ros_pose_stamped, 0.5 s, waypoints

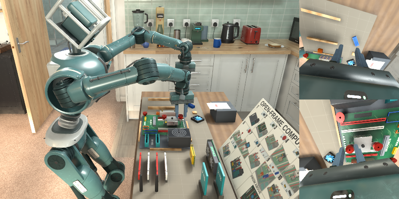R 513 7 91, 2 1 -100, -99 -13 -2, 31. L 554 268 167, 1 0 -100, 100 0 1, 38. Base. Camera 376 -1080 683, -2 91 -42, 100 2 0
right_pose: {position: {x: 0.5133, y: 0.0073, z: 0.0914}, orientation: {x: -0.752, y: 0.659, z: -0.002, w: 0.010}}
right_gripper: {position: 0.0309}
left_pose: {position: {x: 0.5542, y: 0.2679, z: 0.1669}, orientation: {x: 0.706, y: 0.708, z: 0.005, w: 0.003}}
left_gripper: {position: 0.0377}
base: {forward: 0.0000, left: 0.0000, turn_left: 0.000}

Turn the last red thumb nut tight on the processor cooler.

right_pose: {position: {x: 0.5125, y: 0.0075, z: 0.0910}, orientation: {x: -0.977, y: 0.211, z: -0.003, w: 0.007}}
left_pose: {position: {x: 0.5541, y: 0.2680, z: 0.1668}, orientation: {x: 0.706, y: 0.708, z: 0.005, w: 0.003}}
base: {forward: -0.0003, left: 0.0000, turn_left: 0.000}
